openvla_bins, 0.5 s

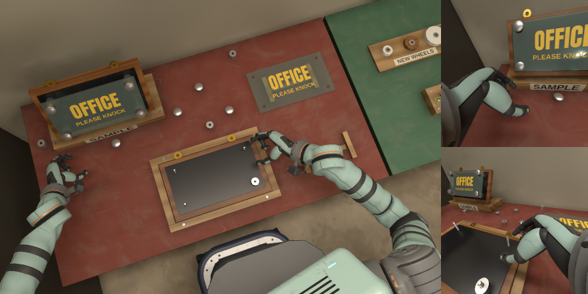R 95 13 1117, -70 39 60, -33 -92 22, 29, tips 12 10 104, 13 68 106, 5 36 62. L -377 48 1087, 37 -20 90, 75 64 -16, 30, tips 13 -10 104, 13 -69 105, 5 -36 62. Base. Camera 1163, 2 -23 -97

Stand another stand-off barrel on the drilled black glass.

122 40 149 128 137 198 93 128 128 128 128 128 128 128 128 128 54 105 139 123 109 82 94 128 128 128 128 128 128 128 128 128 128 128 128
